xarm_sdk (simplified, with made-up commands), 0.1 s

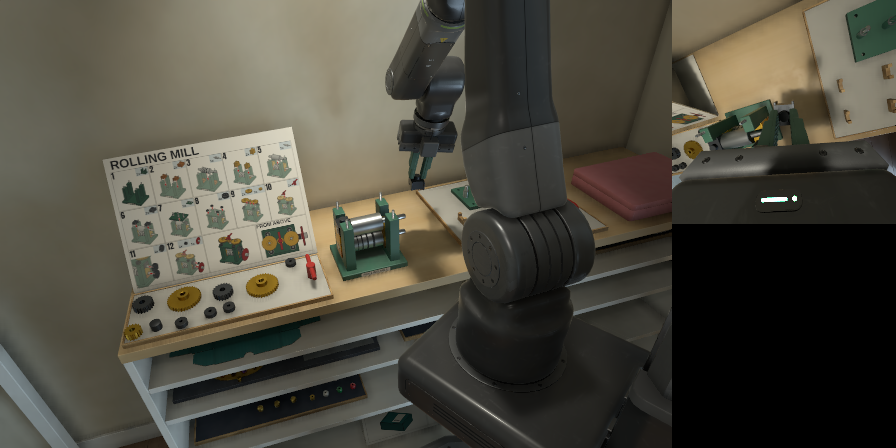R 407 -246 178, 27 -7 -96, -67 -73 -13, 15. Camera -110 457 629, 63 -55 -55, -70 -71 -9
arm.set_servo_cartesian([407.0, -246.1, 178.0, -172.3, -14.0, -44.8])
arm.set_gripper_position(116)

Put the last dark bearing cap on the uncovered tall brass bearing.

arm.set_servo_cartesian([414.1, -187.7, 187.2, -172.0, -13.9, -36.1])
arm.set_gripper_position(0)
